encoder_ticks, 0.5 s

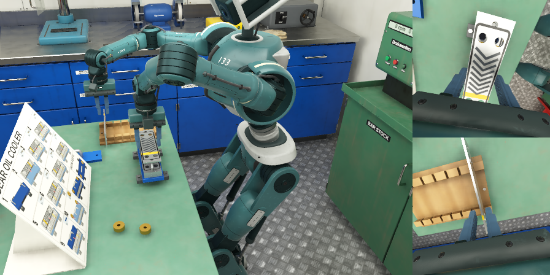R joints 87 44 -88 90 -92 89 -44, 508 -228 82, 0 1 -100, 100 -1 0, 18. L joints 121 18 -124 115 -71 58 -8, 369 56 91, 1 0 -100, -100 1 -1, 55. Torso joints 380. Base. Camera 457 1102 750, -22 -82 -52, -97 25 2
3033,2554,1046,3076,1000,3062,1550,18,3421,2255,636,3358,1240,2713,1961,55,380,0,0,2048

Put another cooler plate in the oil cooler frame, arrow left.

2990,2549,1029,3069,965,3017,1551,18,3385,2240,615,3348,1207,2687,1975,49,380,0,0,2048
